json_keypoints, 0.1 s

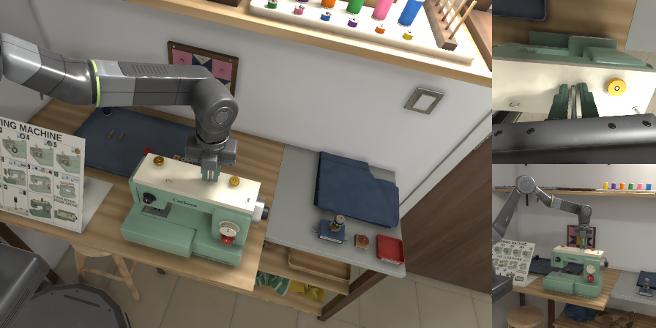R 410 -481 289, 0 0 -100, 17 -99 0, 16. Base. Camera -25 -602 892, 64 6 -77, 23 -96 12
{"arm": {"points": [410.4, -480.9, 409.0, 407.4, -463.1, 289.0, 413.5, -498.3, 289.0]}, "base": [0.0, 0.0, 0.000]}

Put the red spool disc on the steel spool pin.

{"arm": {"points": [409.9, -480.5, 429.0, 407.0, -462.6, 309.0, 413.1, -497.7, 308.9]}}
